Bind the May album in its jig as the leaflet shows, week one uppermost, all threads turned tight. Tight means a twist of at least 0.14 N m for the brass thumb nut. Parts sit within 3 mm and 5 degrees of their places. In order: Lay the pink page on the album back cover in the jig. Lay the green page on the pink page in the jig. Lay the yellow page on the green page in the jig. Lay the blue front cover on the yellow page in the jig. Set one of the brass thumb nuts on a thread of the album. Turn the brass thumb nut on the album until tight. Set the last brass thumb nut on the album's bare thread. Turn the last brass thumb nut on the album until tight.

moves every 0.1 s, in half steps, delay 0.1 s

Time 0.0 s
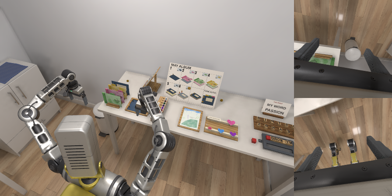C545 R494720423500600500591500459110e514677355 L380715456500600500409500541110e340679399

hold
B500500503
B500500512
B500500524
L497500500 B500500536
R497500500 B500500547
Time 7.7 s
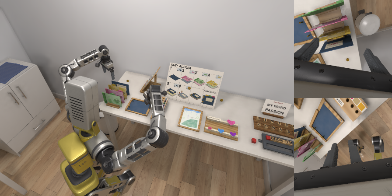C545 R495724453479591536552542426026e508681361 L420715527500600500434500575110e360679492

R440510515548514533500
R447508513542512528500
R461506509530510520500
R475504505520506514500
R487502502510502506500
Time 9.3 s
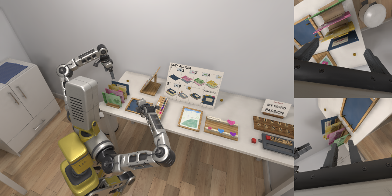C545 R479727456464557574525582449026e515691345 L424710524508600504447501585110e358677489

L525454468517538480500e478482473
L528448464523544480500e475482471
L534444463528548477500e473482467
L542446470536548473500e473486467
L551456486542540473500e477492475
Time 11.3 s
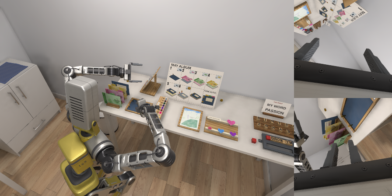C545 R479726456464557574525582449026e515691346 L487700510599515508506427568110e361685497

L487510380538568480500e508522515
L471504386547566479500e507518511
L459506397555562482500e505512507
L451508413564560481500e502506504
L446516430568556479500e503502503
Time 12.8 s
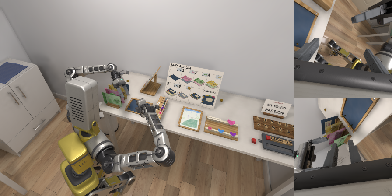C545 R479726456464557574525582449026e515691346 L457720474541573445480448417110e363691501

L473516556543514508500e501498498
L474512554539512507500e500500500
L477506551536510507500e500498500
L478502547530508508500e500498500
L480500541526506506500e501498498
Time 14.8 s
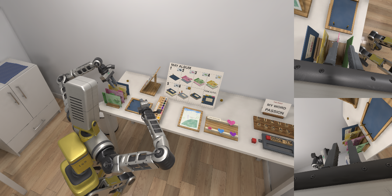C545 R485721462475524594508597477023e513688343 L433724507552583481465500406026e341709500

R526484512528518508500e511516518 L440524536480502449500
R515492507515510505500 L440544530483500459500
R506496502 L445564524488500471500
R500498500503500500500 L461568514495500485500
L479564509e481530473
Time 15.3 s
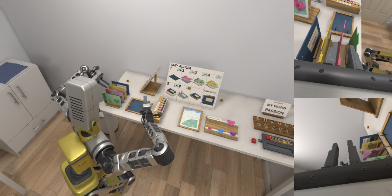C545 R491718466489500599500600500023e514689347 L417734516580552470465500406026e324737489

R500500500 L492548503e489510485
L496530502
L497514500
hold
L500502500
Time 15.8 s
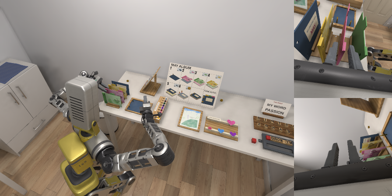C545 R491717466489500599500600500023e514689347 L413745517581550470465500406026e321742485

hold
L500500500500500500474
hold
hold
hold
hold
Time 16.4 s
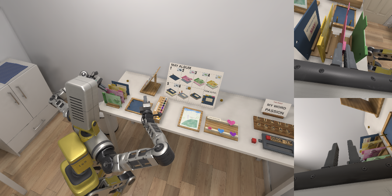C545 R491717466489500599500600500023e514689347 L413745517581550470465500406007e321742485

hold
R500500500500500500507 L500486500
L502468501
L503440500
L507414498
L511396496
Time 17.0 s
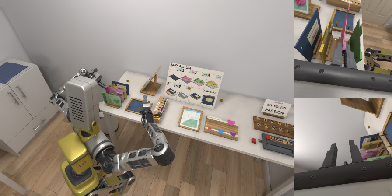C545 R491717466489500599500600500030e514689347 L414736517581550470465500406007e322740486

L516392493496500499500
L530400486480498504500
L547418479461496509500
L561448475446492511500
L565476474437490515500
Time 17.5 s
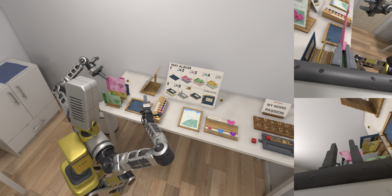C545 R491717466489500599500600500030e514689347 L422710513580547462467480408007e330725495

L566498475433490517500
L566508475432490515500
L566514475432490515500e527488515
L565518477432490515500e527494515
L565518477432490515500e530488515
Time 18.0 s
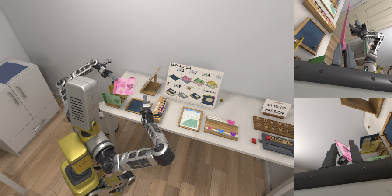C545 R491717466489500599500600500030e514689347 L440711506578528444482425436007e338717500

L564518478432490515500e531482513
L565518479433492517500e534480513
R500500503 L564518481436492516500e536480513
R499500510 L551514486453492512500e529482509
R497500521e503502521 L533510492471494507500
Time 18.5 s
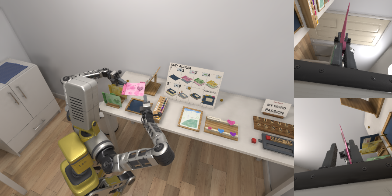C545 R491717466489500599500600500030e514689347 L458716501580504441498400491007e347712504

R495500533e505506534 L515506495487498502500
R495500540e505504541 L504502498
R496500539
R497500529
R498500514
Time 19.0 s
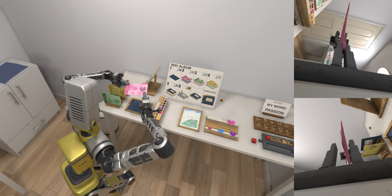C545 R490718475489500599500600500030e514689356 L461717500581500442500400500007e350711505

R499500504
hold
hold
R500500500500500500470
hold
hold
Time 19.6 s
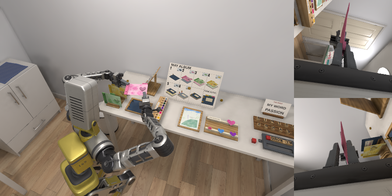C545 R490718476489500599500600500004e514689358 L461717500581500442500400500007e350711505

hold
hold
hold
L500500500500500500516
hold
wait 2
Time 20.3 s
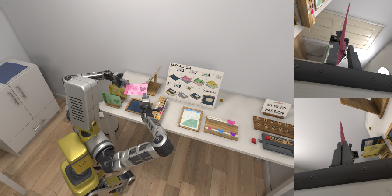C545 R490718476489500599500600500001e514689358 L461717500581500442500400500023e350711505

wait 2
L484500513502502501538
L466502524511506502500
R501500490 L458506525537520506500
R503504481500502500500 L457510519565534511500
R503526481498506499500 L461508514578540514500
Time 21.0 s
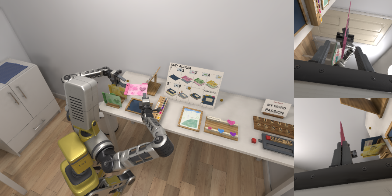C545 R490718475489500599500600500001e514689357 L454718504575514435502402481061e349710504

R499554492498510499500e506512518 L462504510580540514500
R495582506498516496500e515536544 L472496499580542514500
R496598517497522495500e514548570 L484490489580542514500
R495604522497524495500e507548587 L490492481580542514500
R495602522497524495500 L491498479580542514500
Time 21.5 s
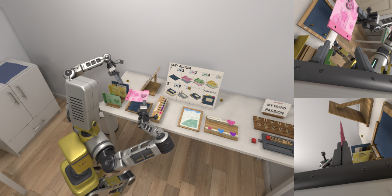C545 R489737476503502600503600498001e516695365 L446717505545570445493441420061e358694502

R497590516497518497500 L494512479578540514500
R498574509498512499500 L496522483573538513500
R499552504 L498520487557530510500
R499532502e505534510 L499512492536518507500
R500514500e507520495 L500506497516508503500
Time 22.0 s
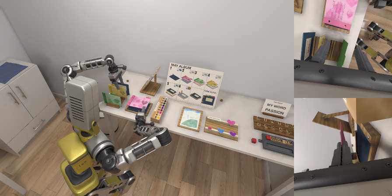C545 R489757479515503599505600496001e516708381 L445721500523596488467496406061e362680494

hold
hold
R500498500
hold
R498502499
R500502497
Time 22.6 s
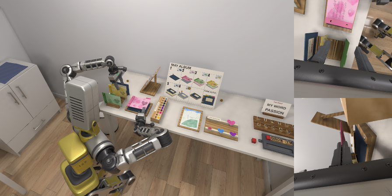C545 R489758479515503599505600496001e517711381 L445721500522597492465500406061e362679493

R500504497
hold
R500502500
hold
hold
hold
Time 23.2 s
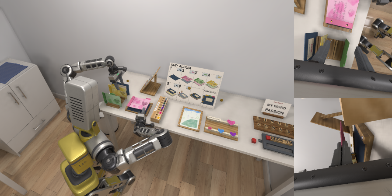C545 R489758478515504599505600496001e517711381 L445721500522597491465500406061e362679493

R497500500498500499500
R497500500498500496500
R499502502497500495500
R500502500497500495500
R499500502495500496500
R499502502495500496500
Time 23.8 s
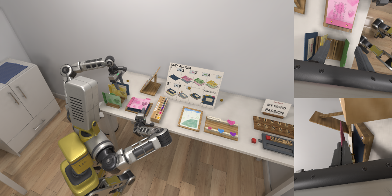C545 R488759478515505599509599493001e516710382 L445721500522597491465500406061e362679493

R499502502497500495500
R500502500495500493500
R500502500495500493500
R499502502495500493500
R499502502494502495500
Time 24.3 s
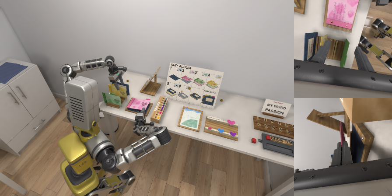C545 R488759478515509598514598489001e515707383 L445721500522597491465500406061e362679493

R499502502495500496500
R498502499497500495500
R498502499
hold
hold
